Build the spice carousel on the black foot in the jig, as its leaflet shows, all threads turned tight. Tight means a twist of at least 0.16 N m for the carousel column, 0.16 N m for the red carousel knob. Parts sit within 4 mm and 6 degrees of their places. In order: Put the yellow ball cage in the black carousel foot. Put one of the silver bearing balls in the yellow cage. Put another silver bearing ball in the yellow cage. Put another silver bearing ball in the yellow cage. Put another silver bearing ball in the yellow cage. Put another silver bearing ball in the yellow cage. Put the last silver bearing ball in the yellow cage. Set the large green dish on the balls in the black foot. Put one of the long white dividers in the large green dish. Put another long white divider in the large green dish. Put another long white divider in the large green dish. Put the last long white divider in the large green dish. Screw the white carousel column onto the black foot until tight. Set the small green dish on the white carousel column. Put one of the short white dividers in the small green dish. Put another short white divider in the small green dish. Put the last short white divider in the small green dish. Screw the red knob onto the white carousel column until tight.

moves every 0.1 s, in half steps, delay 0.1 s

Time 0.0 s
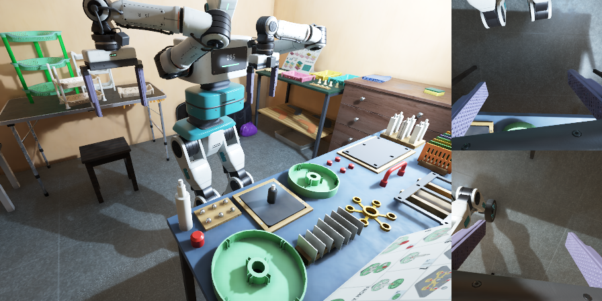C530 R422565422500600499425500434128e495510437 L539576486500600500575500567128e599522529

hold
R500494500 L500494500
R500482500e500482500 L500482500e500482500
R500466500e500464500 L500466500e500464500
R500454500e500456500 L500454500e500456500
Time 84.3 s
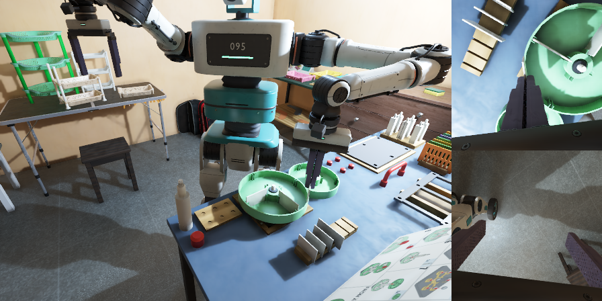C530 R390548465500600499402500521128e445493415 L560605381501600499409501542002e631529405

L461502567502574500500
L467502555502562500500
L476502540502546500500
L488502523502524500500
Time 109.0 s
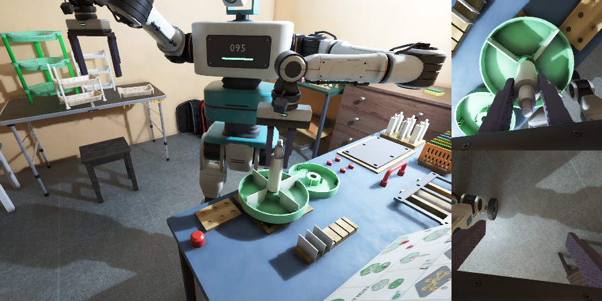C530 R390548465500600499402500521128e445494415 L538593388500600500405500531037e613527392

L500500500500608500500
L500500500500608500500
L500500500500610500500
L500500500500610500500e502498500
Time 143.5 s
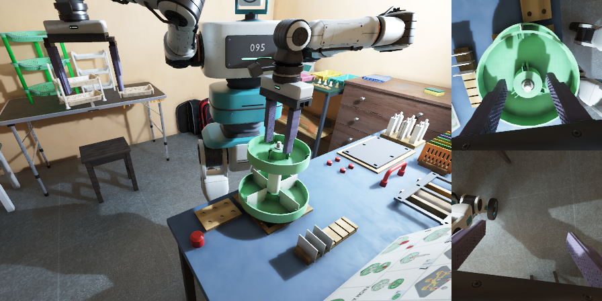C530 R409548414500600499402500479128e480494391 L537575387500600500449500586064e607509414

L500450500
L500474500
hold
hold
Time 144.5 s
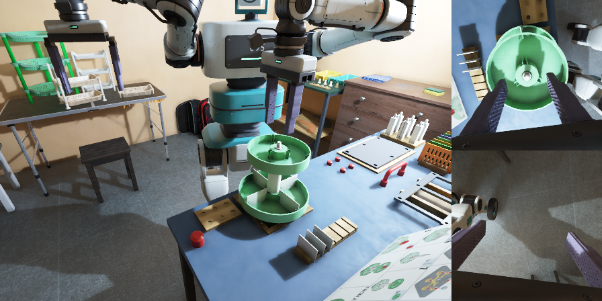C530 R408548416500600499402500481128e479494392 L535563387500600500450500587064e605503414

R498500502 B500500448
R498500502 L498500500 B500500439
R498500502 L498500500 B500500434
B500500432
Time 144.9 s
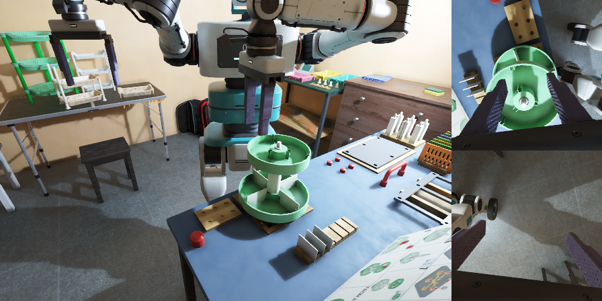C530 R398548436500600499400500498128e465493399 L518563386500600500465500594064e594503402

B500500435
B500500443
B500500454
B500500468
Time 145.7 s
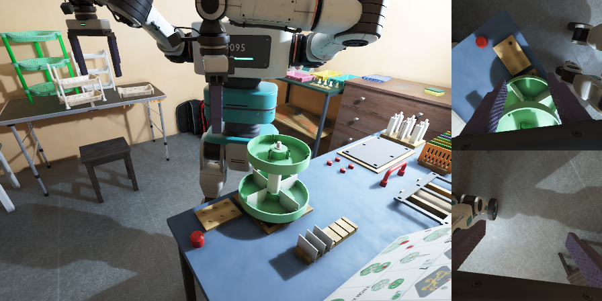C530 R390548465500600499402500521128e445493415 L496563389500600500488500599064e570503385

hold
L502500498500498500460
L515504491500486500460
L532508481500472500460
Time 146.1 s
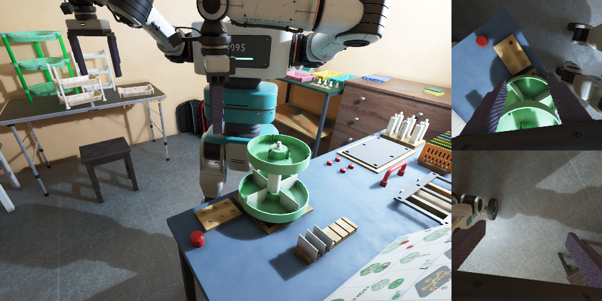C530 R390548465500600499402500521128e445494415 L496563388500600500486500599064e571503386

L553512469500454500500
L572516459500440500473
L581518452500432500500
L585518450500428498500
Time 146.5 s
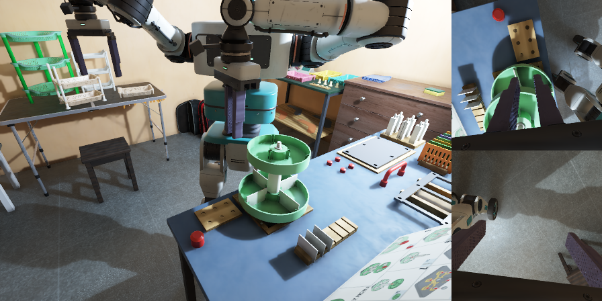C530 R390548465500600499402500521128e445494415 L509566381499600500450500587024e582504385

L585520452500428498500
L583520452500428500500
L583522452500428500500
L585526450500428498500
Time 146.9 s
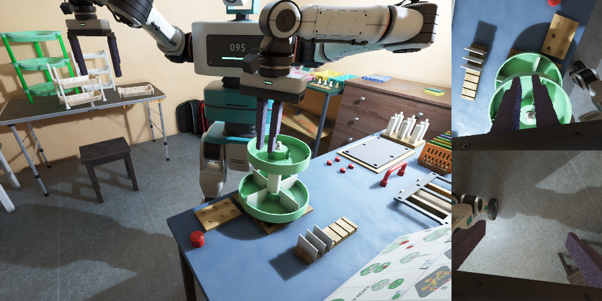C530 R390548465500600499402500521128e445494415 L528571370499600500412499547018e599507388

L581540454500432498500e550514519
L575554457500436498500e546518519
L564566462500444500500
L556578465498452500500
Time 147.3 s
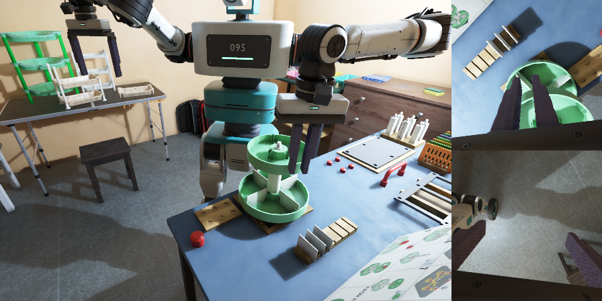C530 R390548465500600499402500521128e445493415 L545581360500600501400500497018e611511393

L551586469498456498500
L547586472500460500500
L545584474500462500500
L543578476498464500500
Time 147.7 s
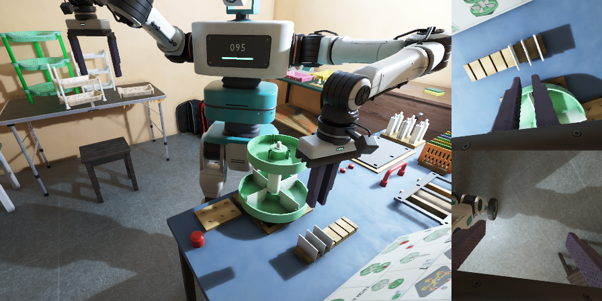C530 R390548465500600499402500521128e445494415 L556600353500600501407500464018e617519394

L532560481498472500500
L521540486498480500500
L511522493
hold
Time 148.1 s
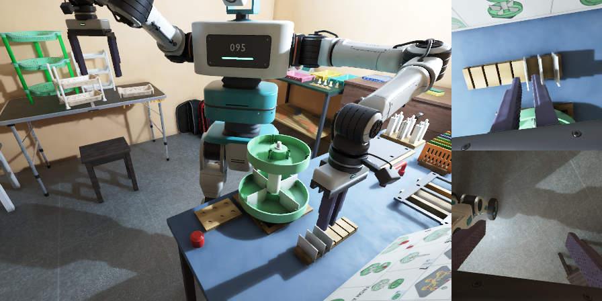C530 R390548465500600499402500521128e445494415 L562612349500600500415500447018e619525395

hold
L500498500500500500500
L500502500
L500516500
L500532500500502500500e493508493
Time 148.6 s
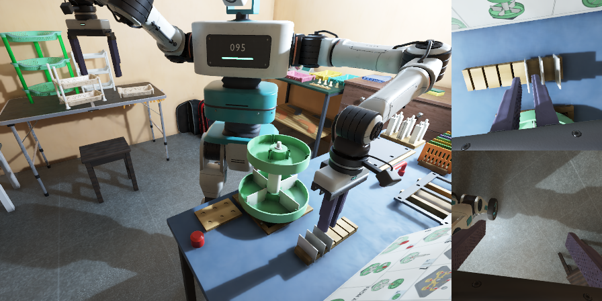C530 R390548465500600499402500521128e445494415 L563612349500600500415500447018e619526395

L498540500e491506493
L498536500e492512495
L500522500
hold
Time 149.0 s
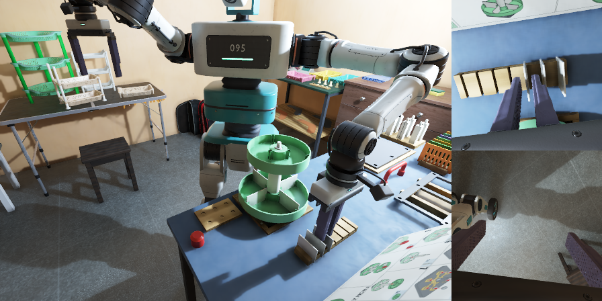C530 R390548465500600500402500521128e445494415 L563620349500600500415500448018e617528394

hold
L500500500500500500483
hold
hold
hold
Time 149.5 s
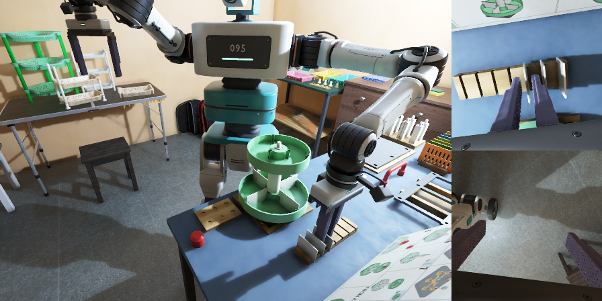C530 R390548465500600499402500521128e445494415 L563621349500600500415500448016e617528394

hold
hold
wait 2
L500480502
L500458502
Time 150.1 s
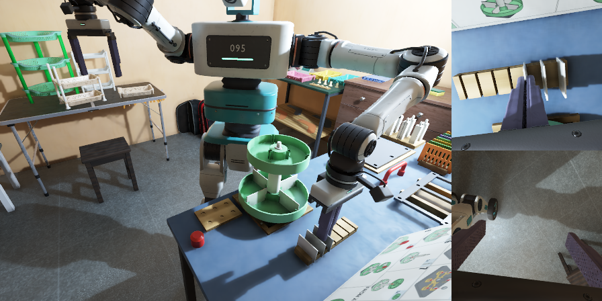C530 R390548465500600499402500521128e445494415 L563621349500600500415500448002e617528394

L496432504500506500500
L489412509500514498500
L482404516500524498500
L474402522502530500500
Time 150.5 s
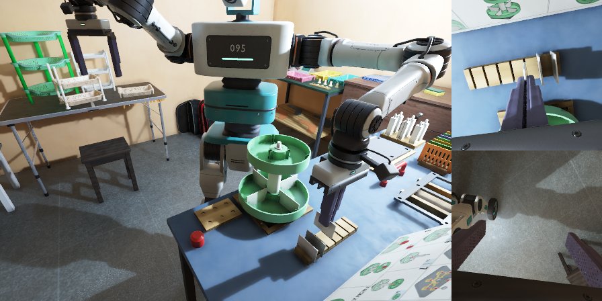C530 R390548465500600499402500521128e445494415 L562607350500600499412500452002e619523396

L474402524502534500500
L472402523502534500500e488454499
L469404525502536500500
L467408529500540500500
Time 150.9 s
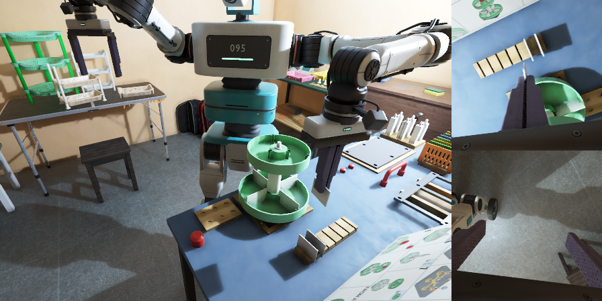C530 R390548465500600499402500521128e445494415 L556585355500600500403500475002e619514396

L458420538500552500500
L449436545502564498500
L443460551502572498500
L441480552500572500500
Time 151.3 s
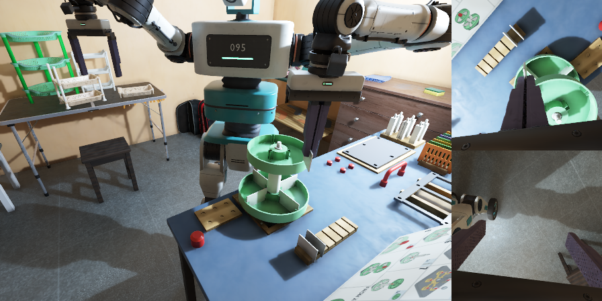C530 R390548465500600499402500521128e445494415 L547567364500600500401500515002e614507395

L443492553502572502500
L443498551502572502500e463492484
L445504547500568500500
L452508542500560500500
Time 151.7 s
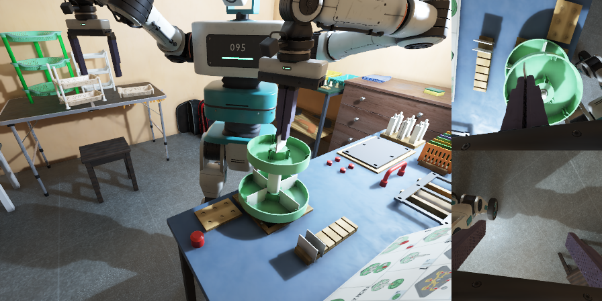C530 R390548465500600499402500521128e445493415 L534564375500600500424500565002e606505392

L469520527502538502500
L487528513502516502500
L498522504
L500508500
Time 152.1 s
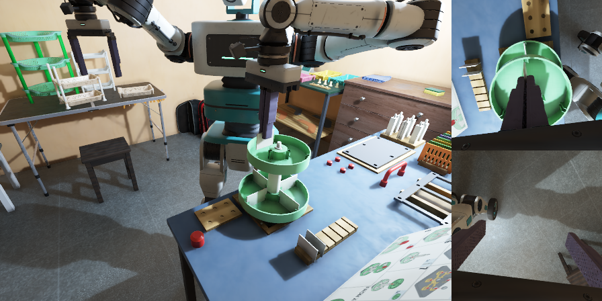C530 R390548465500600499402500521128e445493415 L527568381500600500448500585002e601506389

L500500500500500500500
hold
L500500500
L500506500
L498512500
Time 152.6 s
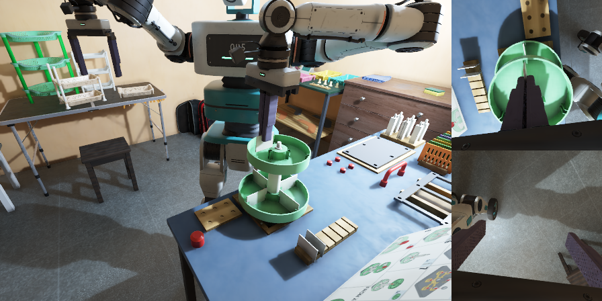C530 R390548465500600499402500521128e445493415 L527569382500600500448500585002e601507389

L498518500
L500522500
L500524498
L500526498
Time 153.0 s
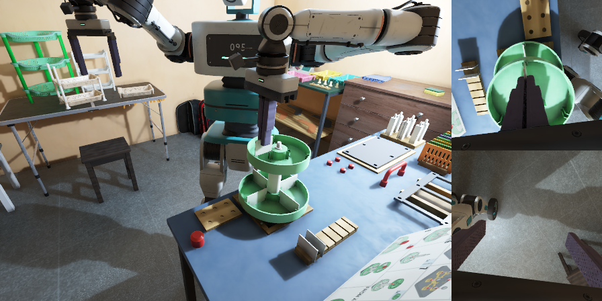C530 R390548465500600499402500521128e445493415 L526573382500600500448500586002e601508388

L500524500
L500520500
L500510500
hold
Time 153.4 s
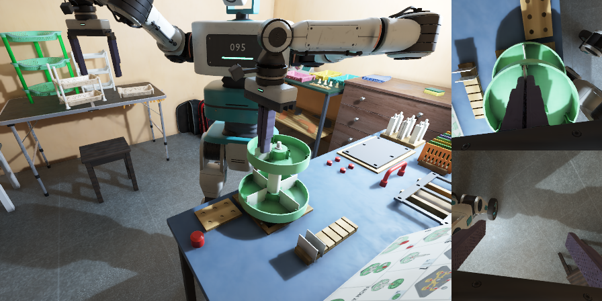C530 R390548465500600499402500521128e445493415 L526578381500600500448500585002e601511388

hold
L500500500500500500515
hold
hold
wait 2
